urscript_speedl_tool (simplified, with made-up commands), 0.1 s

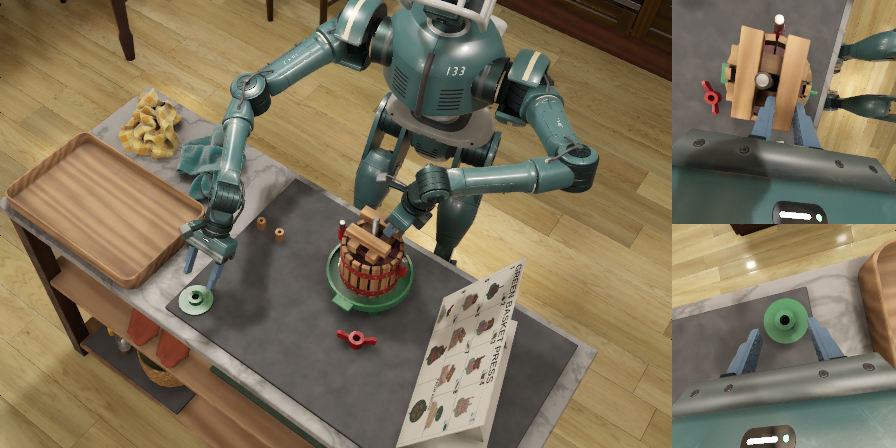R -257 1506 972, -31 85 -44, -81 1 59, 61. L 177 1363 1020, -28 94 19, 59 1 80, 24. Base. Camera 1594, 3 80 60, 100 -4 0

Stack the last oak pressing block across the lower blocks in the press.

right: speedl(in_tool([0.000, 0.000, 0.000, 0.00, 0.00, 0.00]), a=5)
right: rq_move(114)
left: speedl(in_tool([-0.008, -0.001, 0.024, 0.03, 0.08, 0.02]), a=5)
left: rq_move(255)
set_base([0.000, 0.000, 0.00])
